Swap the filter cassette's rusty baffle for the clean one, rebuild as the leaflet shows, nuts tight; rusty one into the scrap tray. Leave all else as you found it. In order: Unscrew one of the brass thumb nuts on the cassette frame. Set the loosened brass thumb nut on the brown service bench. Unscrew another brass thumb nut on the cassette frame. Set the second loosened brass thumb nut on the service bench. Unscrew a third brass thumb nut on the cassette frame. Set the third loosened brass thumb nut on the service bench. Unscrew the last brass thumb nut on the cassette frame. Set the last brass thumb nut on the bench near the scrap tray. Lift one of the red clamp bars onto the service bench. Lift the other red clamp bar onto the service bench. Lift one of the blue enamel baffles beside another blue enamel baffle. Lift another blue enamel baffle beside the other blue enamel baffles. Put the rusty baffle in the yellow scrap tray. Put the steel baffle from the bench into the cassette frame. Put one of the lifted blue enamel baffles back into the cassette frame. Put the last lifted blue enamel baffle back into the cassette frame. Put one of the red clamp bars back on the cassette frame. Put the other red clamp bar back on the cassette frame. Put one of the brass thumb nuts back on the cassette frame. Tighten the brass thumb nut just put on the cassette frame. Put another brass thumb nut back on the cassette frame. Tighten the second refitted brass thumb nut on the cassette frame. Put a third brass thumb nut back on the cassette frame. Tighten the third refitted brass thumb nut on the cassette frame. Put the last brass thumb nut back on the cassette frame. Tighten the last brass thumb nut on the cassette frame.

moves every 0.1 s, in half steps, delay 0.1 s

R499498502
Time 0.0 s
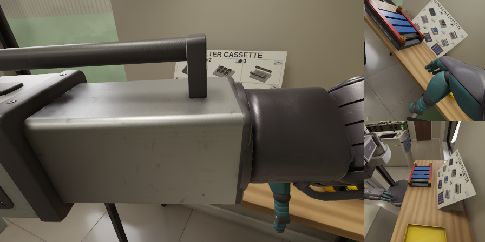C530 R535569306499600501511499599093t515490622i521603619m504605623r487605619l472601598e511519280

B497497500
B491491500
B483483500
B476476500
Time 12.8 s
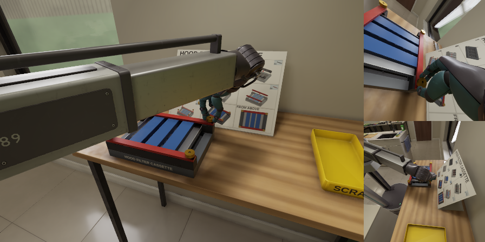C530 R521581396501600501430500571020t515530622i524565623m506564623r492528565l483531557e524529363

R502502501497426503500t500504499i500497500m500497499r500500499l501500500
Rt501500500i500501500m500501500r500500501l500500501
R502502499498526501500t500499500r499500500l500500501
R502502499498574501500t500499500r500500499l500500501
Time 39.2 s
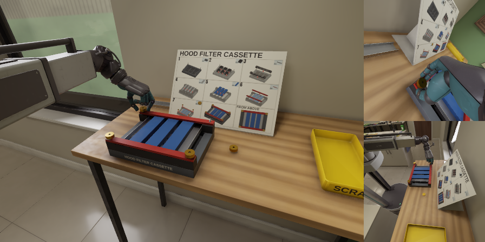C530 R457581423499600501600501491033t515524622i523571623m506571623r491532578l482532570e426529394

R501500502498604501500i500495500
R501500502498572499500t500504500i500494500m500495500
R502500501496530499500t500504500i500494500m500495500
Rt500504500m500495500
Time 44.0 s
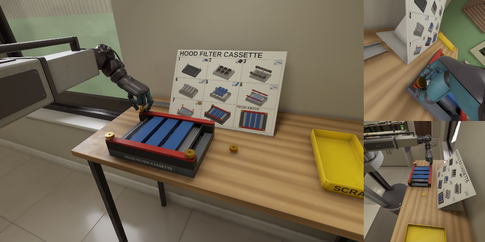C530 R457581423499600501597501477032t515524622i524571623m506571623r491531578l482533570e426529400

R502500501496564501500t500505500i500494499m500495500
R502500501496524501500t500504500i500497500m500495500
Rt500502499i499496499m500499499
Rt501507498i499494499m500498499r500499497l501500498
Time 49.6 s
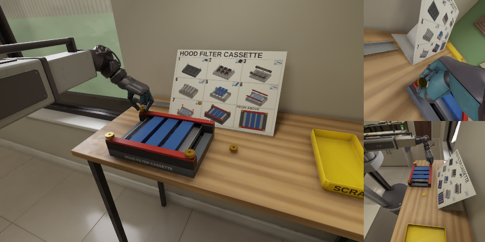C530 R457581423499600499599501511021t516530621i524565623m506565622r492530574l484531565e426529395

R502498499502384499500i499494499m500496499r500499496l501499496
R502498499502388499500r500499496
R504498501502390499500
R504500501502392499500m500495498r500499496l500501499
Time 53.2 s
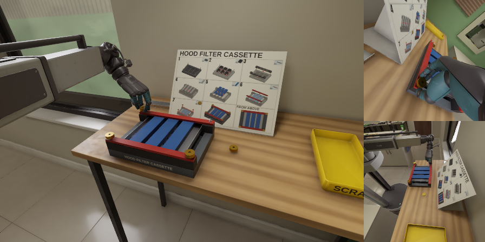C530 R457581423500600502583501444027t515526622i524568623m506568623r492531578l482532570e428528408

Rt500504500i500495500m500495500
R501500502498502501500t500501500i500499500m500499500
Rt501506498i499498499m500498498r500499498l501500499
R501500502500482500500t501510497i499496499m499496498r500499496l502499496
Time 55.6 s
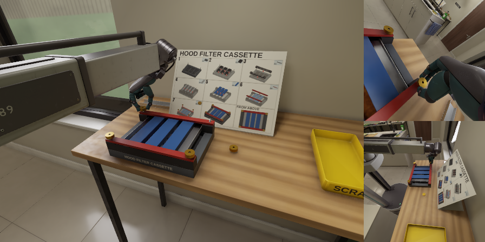C530 R457580423501600501400501490020t514529621i524565623m506564623r492528564l483531556e474528405

R500494500498496501500t501509497i499495499m500496498r499501498
Rt501507498i500496499m500497499l501500501
Rr500501499
hold
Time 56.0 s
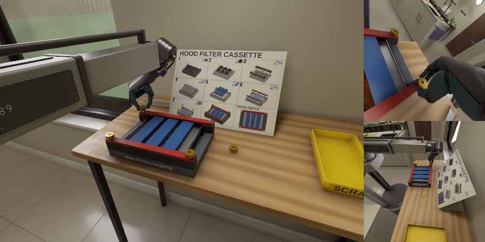C530 R457580423500600500401500485021t514529622i524565623m506564623r492529564l483531556e474528409

hold
hold
R500498500
hold
R500498500
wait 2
R500484500t502508498l500500502
R500468500
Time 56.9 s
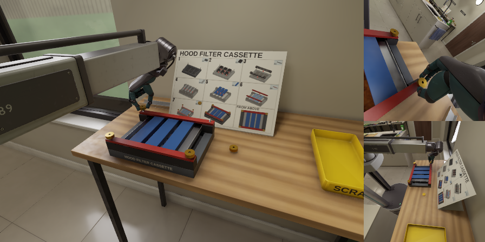C530 R457579423500600500401500486021t514529622i524565622m507564623r493529564l483531556e474528409

R500462500
R500464500
R500476500
Rt501509497i499494499m499495498l501500500
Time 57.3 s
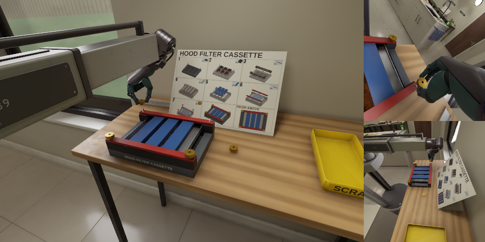C530 R457572423500600500401500486021t515529622i524565623m507564623r492529564l483531557e474521409

Rt502510497
Rt502511497i498493499m500494498
hold
R501500502t501511497
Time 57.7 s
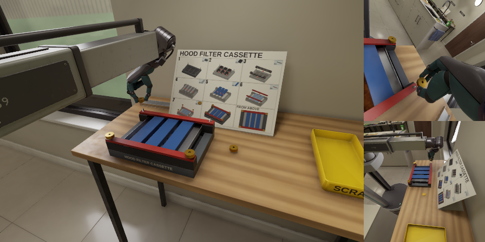C530 R457571423500600500401500486020t515529621i524565623m506564622r493529564l483531557e474520409

Rt500511497m500496499
R501502502
hold
R501500502
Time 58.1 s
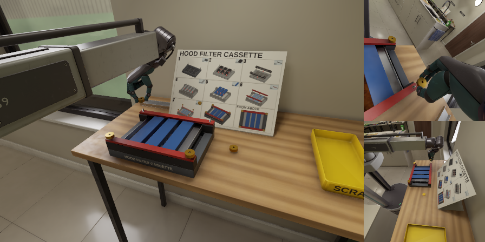C530 R457571423500600500401500486020t516529622i523565623m507563623r493529564l483531557e474520409

hold
hold
B498502500
B492508500
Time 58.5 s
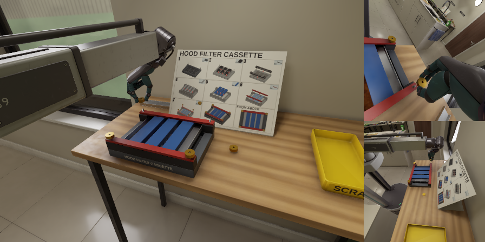C530 R457571424500600500401500486020t515529622i523565623m506564623r493529564l483531557e474520409

B483516500
B475523500
B469528500
Rt500509497i500494498 B464533500
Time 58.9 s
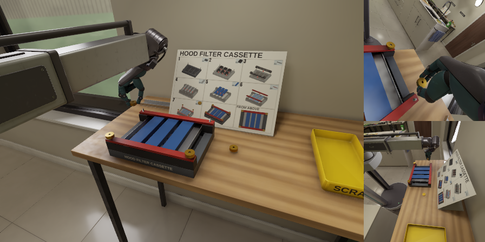C530 R448571416500600500401500486020t515529622i523565623m506564623r493529564l483531557e467520403

Rt500507498i500495499m500497499 B462535500
Rr499500499 B463534500
B465533500
B469529500
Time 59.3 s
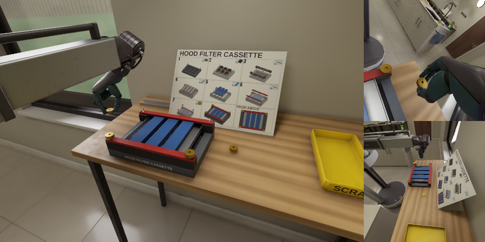C530 R431571401500600500401500486020t515529622i524565623m507564623r492529564l483531557e450520388

B475523500
B483516500
B492508500
hold
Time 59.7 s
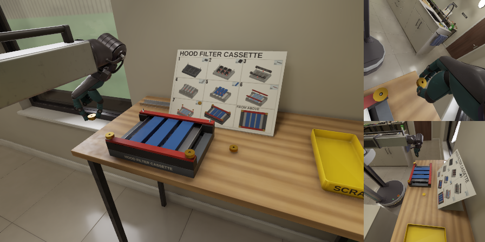C530 R421571392500600500401500486020t515529622i524565623m507564623r492529564l483531557e438520378

hold
hold
hold
hold
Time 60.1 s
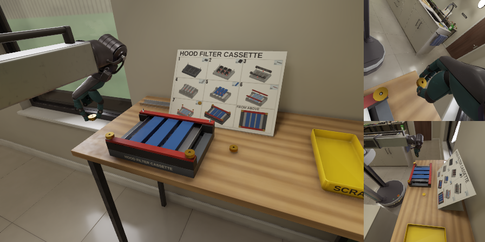C530 R421571393500600500401500486020t515529622i524565623m507564623r492529564l483531557e438520378

hold
R506500513500512500500
R512502530500528500500
R521502555500550500500
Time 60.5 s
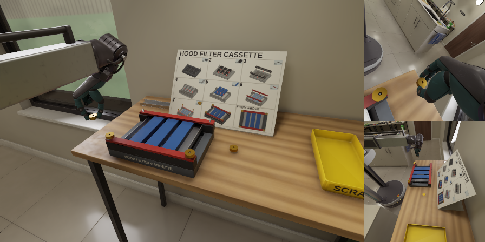C530 R422571394500600500400500492020t515529622i524565623m507564623r492529564l483531557e438520378

R527504580500572500500
R534504597502588501500t501509497i499494499m500496498
R538504604504596499500t501510497m499495498
R539504608504598499500t501511497
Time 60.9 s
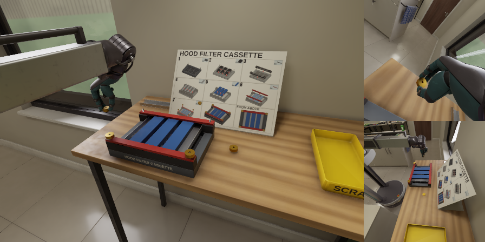C530 R428572412500600499412500547020t515529622i524565623m507564623r492529564l483531557e443521381

R538504604504598499500i498493498
R532504589504586499500m500495498
R525506572504572499500
R519516555504564499500
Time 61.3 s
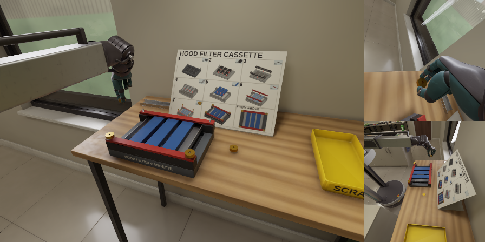C530 R436574433499600499462501592020t515529622i523565623m506563622r492529564l483531557e441522386

R512530538504562499500
R506546521502560499500
R503556510501558498500
R501548504501546498500
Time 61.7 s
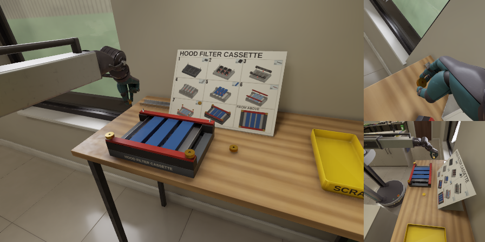C530 R439582440499600499507501600020t515529622i523565623m506563622r492529564l483531557e433528390

R498536501501532498500
R500518500502518499500
hold
R500500500t500507498i500496499m500498499
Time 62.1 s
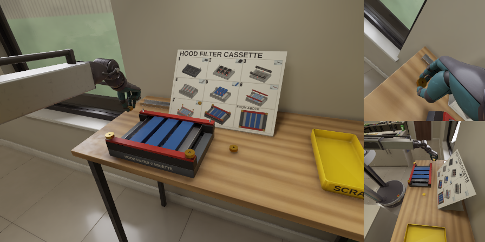C530 R439588441499600500528500596020t515529622i523565623m506563622r492529564l483531557e427536390

R500500500499500498500
R500500500
Ri499495499m500497499
hold
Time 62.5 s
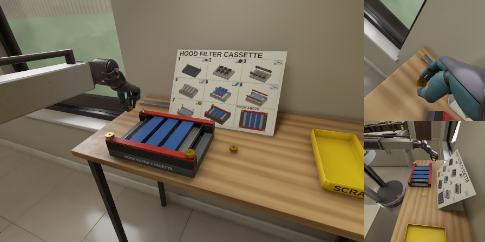C530 R439588441500600500528500596021t514529622i524565623m506564622r492529564l483531557e426536390

hold
R499500498
hold
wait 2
R502508499
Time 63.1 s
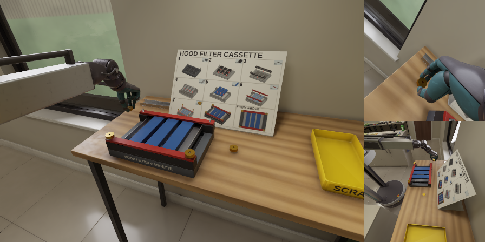C530 R439589440500600500528500596021t514529622i524565623m506564622r492529564l483531557e426536389

R502520499
R500536500
R500542500
R500534500
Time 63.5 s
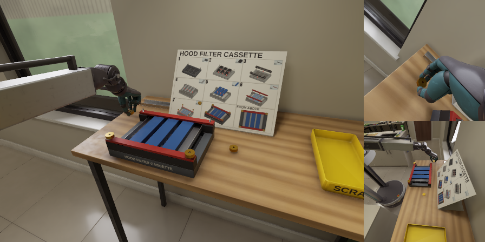C530 R439593440500600500528500596021t514529622i524565623m506564622r492529564l483531557e426540389

R500522500t500505498i499496499m500498499
R500510500t500502500i500499500m500499500r500500499l500500501
Rt500499500i500501500m500501500r500500501l500500501
Rr499500500l501500500
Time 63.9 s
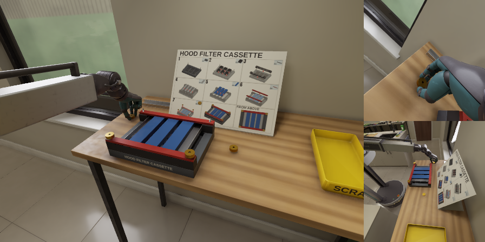C530 R439599440500600500528500596021t514529622i524565623m506564622r492529564l483531557e426545389

Rt500499500i500501500m500501500r500500499l501500500
Rt500499500i500501500m500501500r500500499
Rt500497500i500503500m500503500
Rt500495500i500506500m500507500r500500503l500500504
